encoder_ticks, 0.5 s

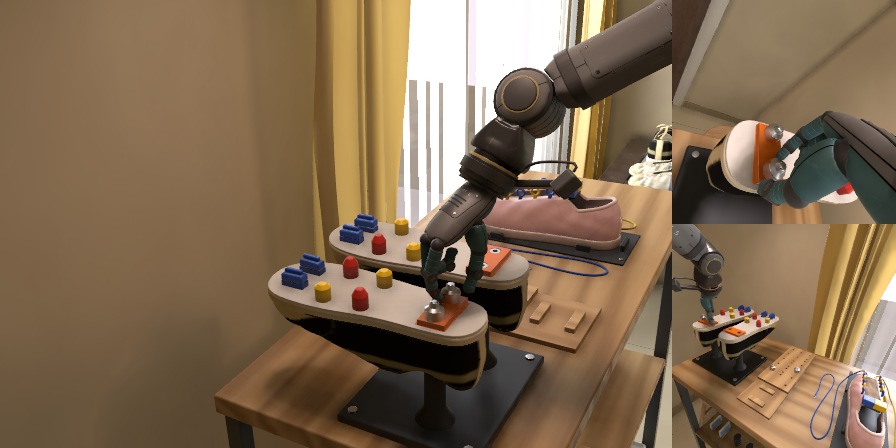R joints 6 16 22 106 31 36 -65, 479 184 179, 0 -2 -100, 54 84 -2, 16, tips 13 19 104, 13 59 105, 5 37 59. Torso joints 582. Base. Camera 169 875 612, 50 -76 -42, -85 -53 -6
2112,2228,2295,3252,2406,2458,1307,16,13,19,104,13,59,105,5,37,59,582,0,0,2048

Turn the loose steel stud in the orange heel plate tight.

2092,2574,2384,2763,2199,3062,763,10,12,24,104,12,55,105,5,37,62,582,0,0,2048
